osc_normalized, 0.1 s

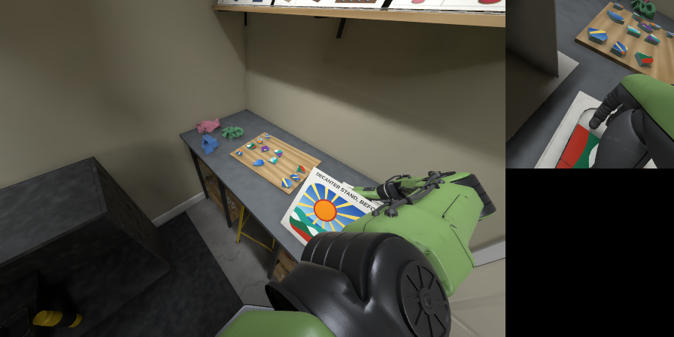R 139 -656 41, -4 18 -98, 99 11 -2, 37, tips 16 12 124, 15 83 125, 6 45 62, -11 43 56. Base. Head -40 45. Camera 112 -57 704, 54 -45 -71, -64 -77 0

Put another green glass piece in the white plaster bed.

[-0.001, -0.002, 0.031, 0.021, -0.003, 0.000, 0.20, -0.006, -0.003, 0.000, 0.000, 0.000, 0.000, 0.000, 0.002, 0.006, 0.000, -0.003, 0.006, 0.000, 0.000, 0.000, 0.000, 0.000]
